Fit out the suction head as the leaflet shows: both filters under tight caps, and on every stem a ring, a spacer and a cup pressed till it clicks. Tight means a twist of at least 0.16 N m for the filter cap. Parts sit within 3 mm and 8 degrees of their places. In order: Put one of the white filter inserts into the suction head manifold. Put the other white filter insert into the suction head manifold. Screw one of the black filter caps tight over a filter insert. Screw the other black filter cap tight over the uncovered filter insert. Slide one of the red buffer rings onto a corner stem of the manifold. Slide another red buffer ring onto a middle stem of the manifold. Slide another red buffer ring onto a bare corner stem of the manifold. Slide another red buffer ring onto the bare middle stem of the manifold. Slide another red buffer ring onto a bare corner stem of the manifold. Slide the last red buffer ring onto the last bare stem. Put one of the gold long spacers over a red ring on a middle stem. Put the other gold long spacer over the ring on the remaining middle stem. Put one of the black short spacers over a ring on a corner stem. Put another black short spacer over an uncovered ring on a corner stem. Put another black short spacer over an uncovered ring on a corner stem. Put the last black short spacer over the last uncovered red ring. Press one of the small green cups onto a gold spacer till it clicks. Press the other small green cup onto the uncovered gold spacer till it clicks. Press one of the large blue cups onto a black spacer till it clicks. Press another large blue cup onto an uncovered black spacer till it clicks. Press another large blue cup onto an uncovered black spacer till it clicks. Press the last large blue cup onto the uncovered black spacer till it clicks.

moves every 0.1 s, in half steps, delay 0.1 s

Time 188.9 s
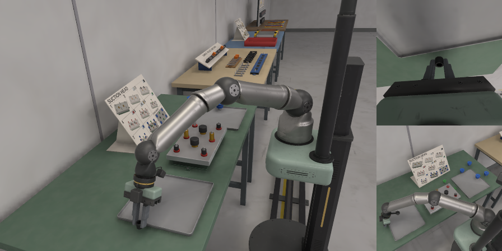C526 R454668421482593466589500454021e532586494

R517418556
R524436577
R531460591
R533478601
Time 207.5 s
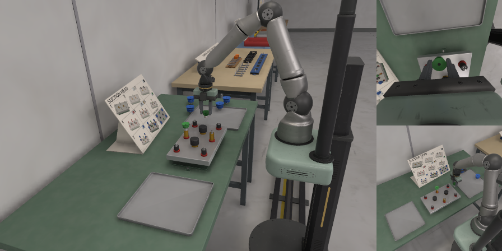C526 R518646581499600500593501463034e584531559

R508466398498506499500
R509472396498506499500
R509476393500506500500
R506480394500504500500
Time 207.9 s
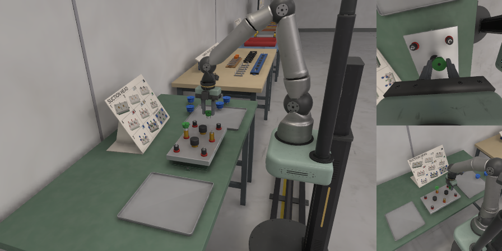C526 R520638558500600500591500458034e592526546

R507488399498506499500
R506496414498506499500
R504506448
R503516480500502500500
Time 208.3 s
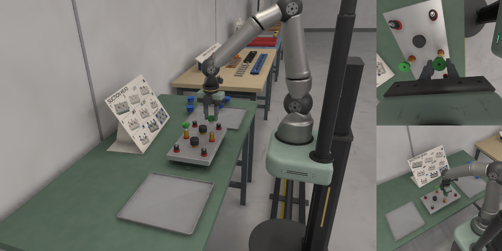C526 R522636538500600500589500455034e596525539

R500516497
R498508499
hold
hold
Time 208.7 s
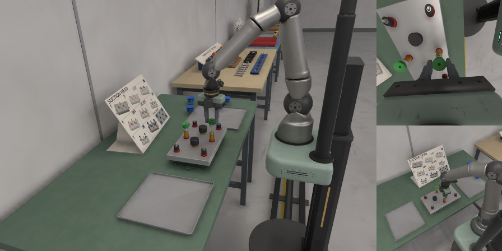C526 R522639537500600500589500454034e594525539

R500508500
R500518500
R497524500
R498526499
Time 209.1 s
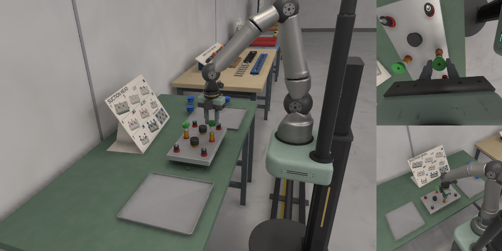C526 R522641537500600500589500454034e593525540

R500524500
R500518500
R500516500
R500514500
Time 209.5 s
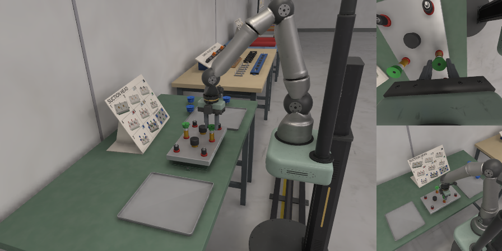C526 R522646537500600500589500454034e589527541

hold
hold
R500504500
R500498500
hold
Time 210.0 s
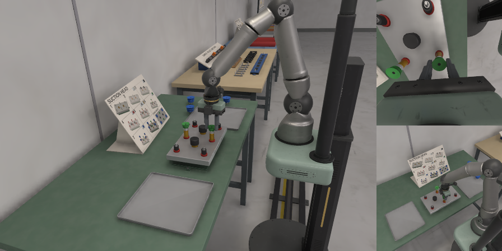C526 R522646537500600500589500454034e589527542

hold
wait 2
R500498500500500500514
hold
hold
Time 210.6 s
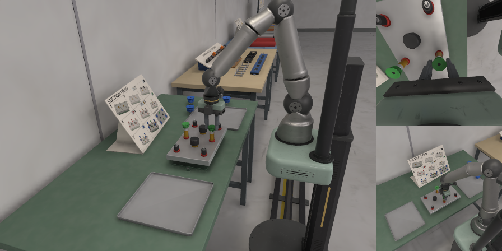C526 R522646537500600500589500454047e589527542

hold
R500494500
R500482500
R499464504500500500522
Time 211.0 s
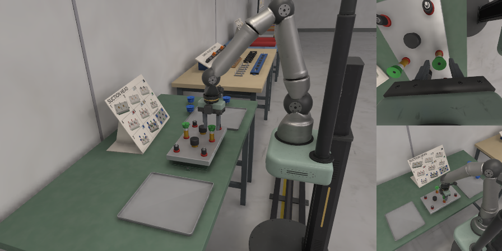C526 R522645537500600500589500454048e589526541

R498444509
R493448532
R487476570
R481500597
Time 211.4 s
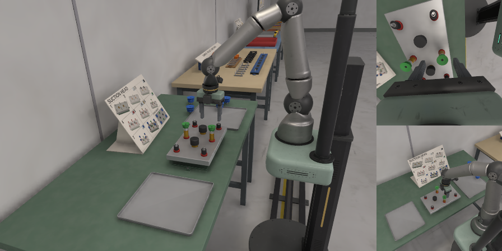C526 R520635545500600500589500454070e595525540

R481508601
R481510601500500500500
R481512601
R481512601
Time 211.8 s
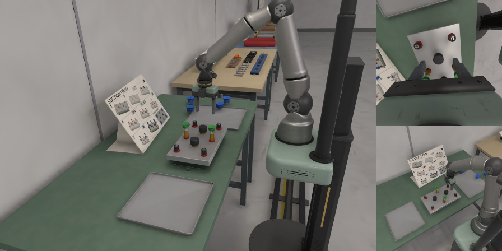C526 R516637567500600500589500454070e588528549

R482510602
R481512601
R481512601
R481512601
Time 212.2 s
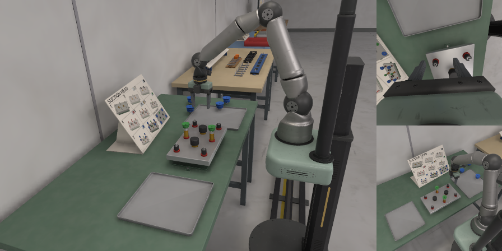C526 R512639587500600500589500454070e583531557

R482512599
R480512598
R481510601
R481510601
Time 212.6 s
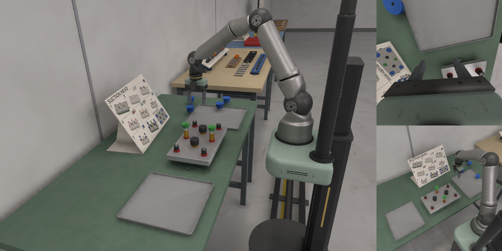C526 R507642609500600500589500454070e577538569

R481512601
R481514601
R481514601
R480518598
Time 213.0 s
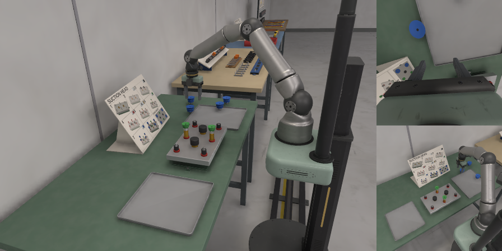C526 R503645632500600500589500454070e571548582

R480526595
R484540583
R489554560
R494554534
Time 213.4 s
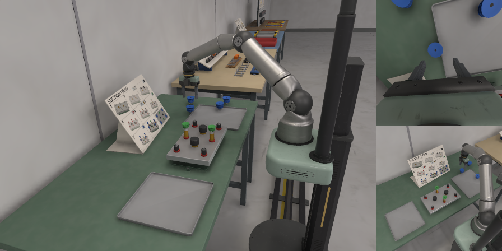C526 R499652651500600499589500454070e565563594

R497538513
R499520502
R498510499
R498506499
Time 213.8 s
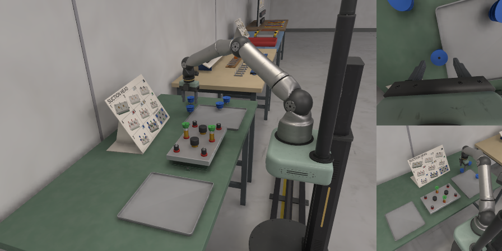C526 R499659654500600500589500454070e563569598

hold
hold
hold
R500508500
R500518500
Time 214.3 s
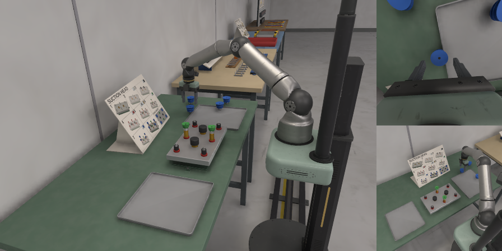C526 R499660654500600500589500454070e563570598

R500528500
R500534500
R500534500
R500528500
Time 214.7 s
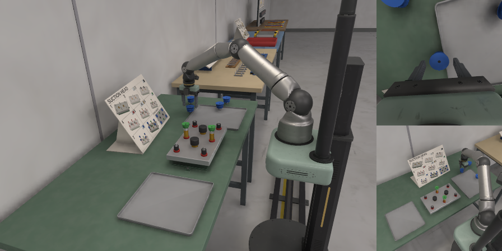C526 R499666654500600500589500454070e562572599

R500518500
R500512500
hold
R500502500
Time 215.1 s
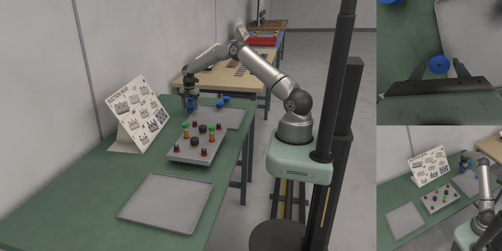C526 R499670654500600500589500454070e561574600

R500500500500500500460
R500500500500500500460
R500500500500500500460
R500500500500500500490
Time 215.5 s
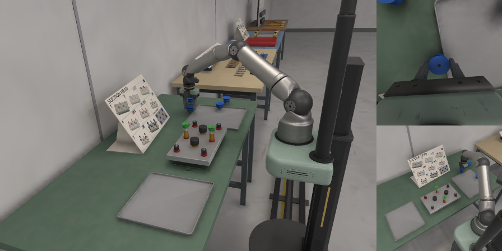C526 R499670654500600500589500454050e561574600

R500500500500500500490
R500500500500500500490
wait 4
R500488500
R500474497
R500450487
R502434474500502500500
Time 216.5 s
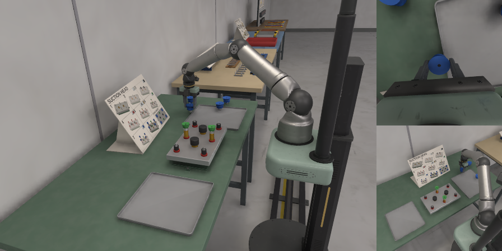C526 R499666653500600500589500454050e562573599

R503430450500506500500
R505436428
R505450411498504499500
R507464405498506499500
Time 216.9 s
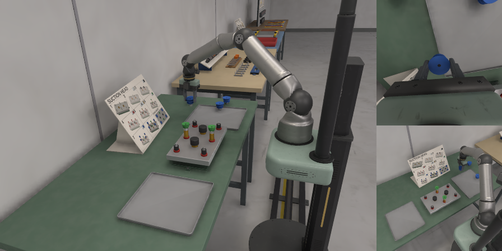C526 R500650638500600500587501451050e567556588

R505472401
R507474399500504500500
R505474398500506500500
R507474399
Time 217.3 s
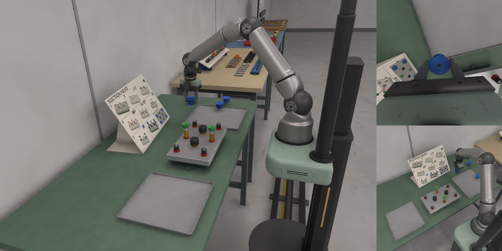C526 R501645619499600501585501448050e570547578

R505476401498504499500
R507476399498504499500
R507478399498504499500
R505480401
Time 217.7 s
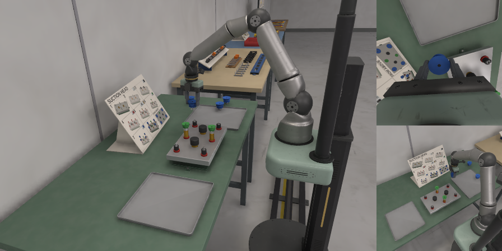C526 R502640596500600500584500445050e574538566

R505486408500504500500
R505494421500504500500
R502506454
R501516486
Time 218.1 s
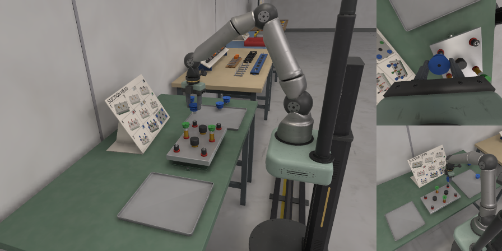C526 R504638578500600501582501443050e578533556

R500514500
R500508500
hold
hold
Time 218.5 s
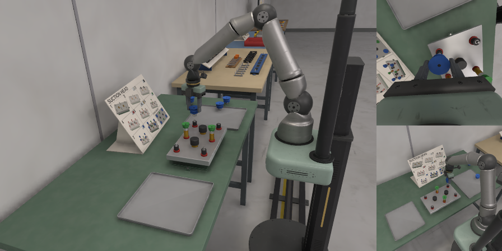C526 R504640577500600500582500443050e578533556

hold
R500508500
R500516500
R500522500
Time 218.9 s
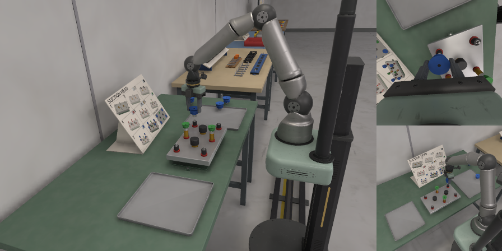C526 R504642577500600500582500443050e577534557

R500524500
R500522500
R498520499
R500516500
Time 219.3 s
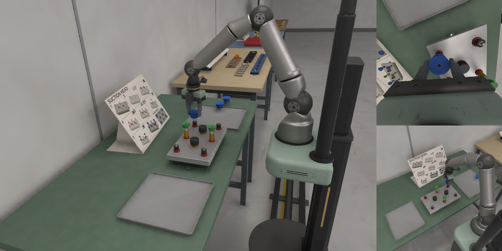C526 R504646577500600500582500443050e575535558

R500514500
hold
hold
R500502500
R500498500
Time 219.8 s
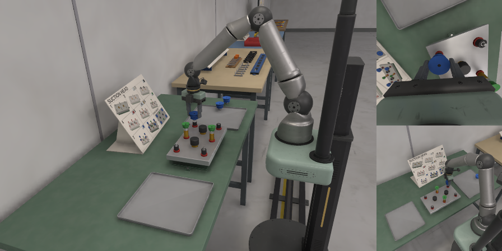C526 R504648577500600500582500443050e574535558

hold
hold
R500498500500500500514
hold
hold
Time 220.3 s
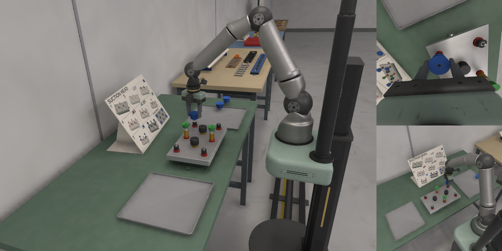C526 R504648577500600500582500443062e574535558

hold
R500492500
R500482500
R502464504500502500506
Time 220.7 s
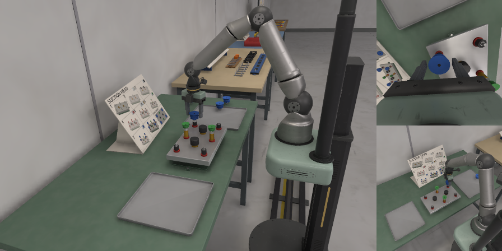C526 R504647577500600500582500443064e574535558

R506446512
R517452533
R533482566500502500500
R543508588500504500500
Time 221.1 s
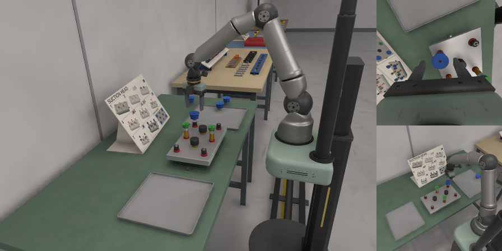C526 R505637580500600500582500442070e579532556

R547518594500504500500
R548520592500504500500
R547522594500504500500
R547522594500504500500
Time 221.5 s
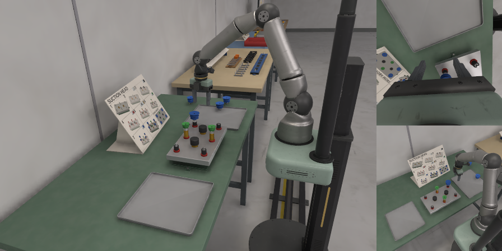C526 R515640600500600500580500440070e582533563

R545520592500506500500
R545520592
R545522592501504498500
R548522592501506498500
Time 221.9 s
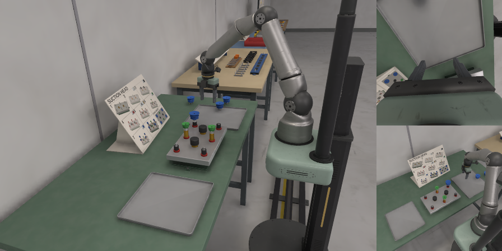C526 R526645624500600499578500437070e583538575

R546520591
R545522592502504501500
R545524592502504501500
R544526587500504500500
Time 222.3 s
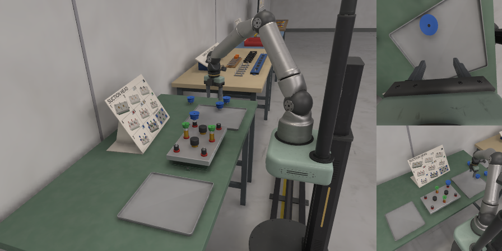C526 R535650642500600500576500435070e584542583

R540528576500504500500
R527528556
R512524527
R502518507
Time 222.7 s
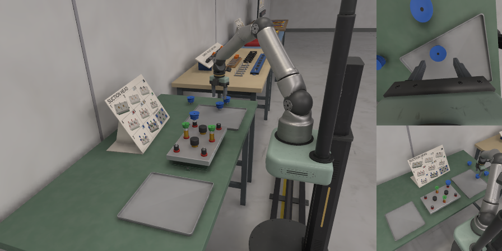C526 R544656658500600499574500433070e586550594

R500512500
hold
hold
hold
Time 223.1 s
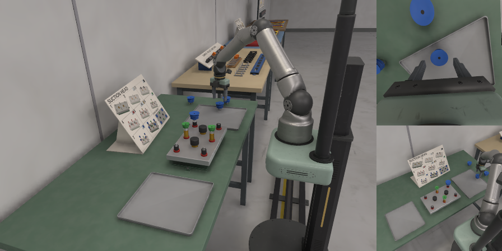C526 R544659659500600500574500433070e586551595

R500508500
R502518501
R502528501500502500500
R502534501
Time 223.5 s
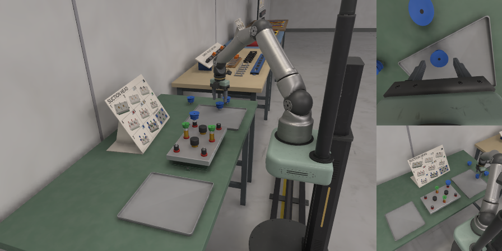C526 R544661659500600500574500433070e585552595

R500534500
R500528500
R501520498
R500512500
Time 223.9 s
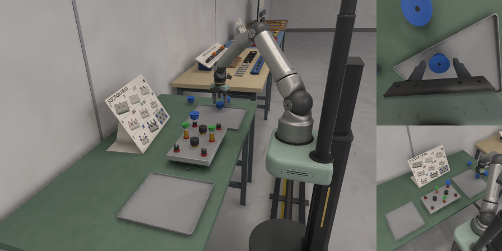C526 R544668659500600500574500432070e584555598

R500506500
hold
hold
R500498500500500500460
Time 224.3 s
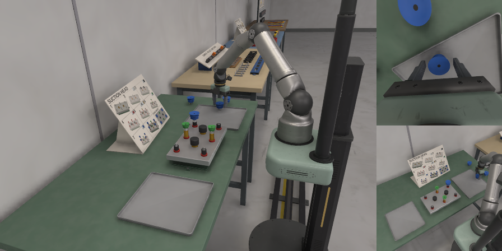C526 R544669659500600500574500432070e584556599

R500500500500500500460
R500500500500500500460
R500500500500500500490
R500500500500500500490
R500500500500500500490
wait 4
R498490499
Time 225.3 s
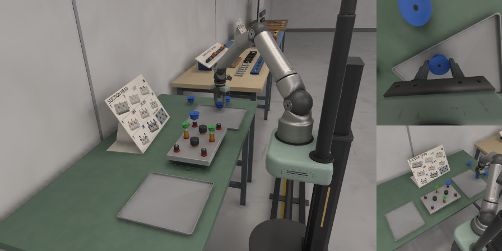C526 R544669659500600500574500432050e584555598

R499478492
R496468466
R491464440
R488462420
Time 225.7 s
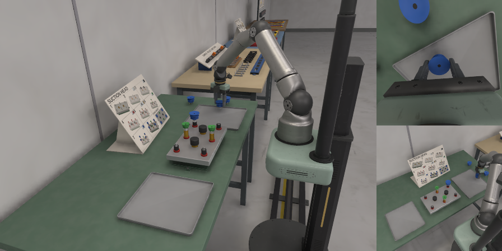C526 R544665656500600500573500432050e585552595

R489466409
R489468403
R487468402
R487470402
